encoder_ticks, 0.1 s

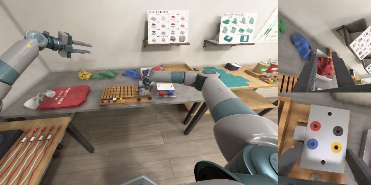R joints 81 41 -93 89 -121 69 67, 765 -289 39, 42 -8 -91, -20 -98 0, 100. L joints 87 27 -61 61 -78 49 -136, 906 92 416, 57 -74 -35, -3 -45 89, 34. Torso joints 679. Base. Head -18 41. Camera 137 -27 612, 72 -24 -66, -31 -95 0
2966,2514,985,3062,677,2831,2812,100,3037,2360,1360,2745,1156,2600,505,34,679,0,0,2048,1840,2512

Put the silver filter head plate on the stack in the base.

2976,2516,989,3068,685,2842,2810,90,3037,2361,1359,2747,1155,2600,506,34,679,0,0,2048,1840,2512
